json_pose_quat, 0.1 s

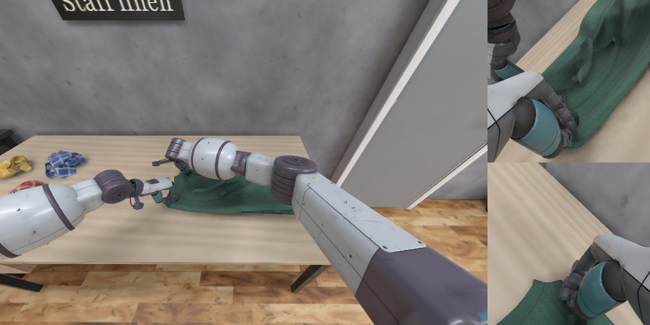R 796 313 825, -1 -1 -100, 94 34 -1, 0, tips 15 61 148, 30 59 151, 6 73 156. L 613 335 826, 1 -1 -100, -87 50 -1, 0, tips 17 -57 149, 30 -70 155, 5 -67 154. Base. Head 0 43. Camera 197 0 1451, 73 0 -68, 0 -100 0
{"right": {"position": [0.796, 0.313, 0.825], "rotation": [0.000, -0.574, -0.819, 0.005], "gripper": 0.000, "thumb": [0.015, 0.061, 0.148], "index": [0.030, 0.059, 0.151], "middle": [0.006, 0.073, 0.156]}, "left": {"position": [0.613, 0.335, 0.826], "rotation": [0.003, -0.501, 0.865, -0.005], "gripper": 0.000, "thumb": [0.017, -0.057, 0.149], "index": [0.030, -0.070, 0.155], "middle": [0.005, -0.067, 0.154]}, "base": [0.000, 0.000, 0.000], "head": [0.000, 0.750]}

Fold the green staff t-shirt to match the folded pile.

{"right": {"position": [0.798, 0.313, 0.824], "rotation": [0.001, -0.574, -0.819, 0.005], "gripper": 0.010, "thumb": [0.022, 0.041, 0.154], "index": [0.030, 0.072, 0.155], "middle": [0.006, 0.072, 0.154]}, "left": {"position": [0.612, 0.337, 0.826], "gripper": 0.009, "thumb": [0.022, -0.042, 0.153], "index": [0.030, -0.072, 0.155], "middle": [0.005, -0.072, 0.155]}, "head": [0.000, 0.749]}
